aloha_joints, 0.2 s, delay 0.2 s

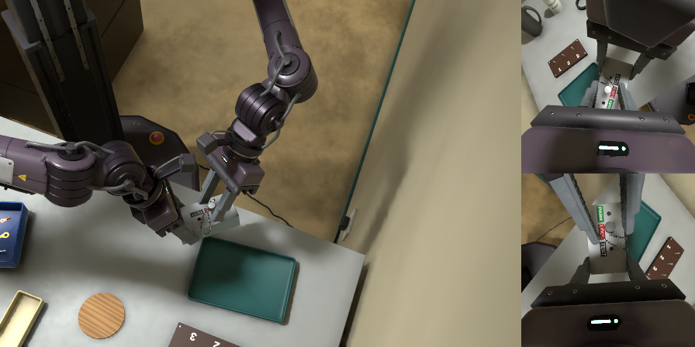R joints 16 27 -55 93 -30 -46 10, 435 1 914, 34 34 -88, 93 -22 28, 60. L joints 5 22 -21 92 -60 -33 -11, 444 49 952, 22 -57 -79, -96 2 -28, 36. Torso joints 945. Base. Camera 757 -169 1898, -30 31 -90, 56 82 10
[0.085, 0.384, -0.370, 1.612, -1.044, -0.581, -0.185, 0.33, 0.284, 0.467, -0.961, 1.628, -0.521, -0.805, 0.170, 0.54, 0.945, 0.000, 0.000, 0.000]

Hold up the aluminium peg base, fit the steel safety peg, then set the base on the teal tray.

[0.086, 0.383, -0.371, 1.609, -1.044, -0.580, -0.186, 0.02, 0.281, 0.472, -0.959, 1.635, -0.518, -0.799, 0.170, 0.45, 0.945, 0.000, 0.000, 0.000]
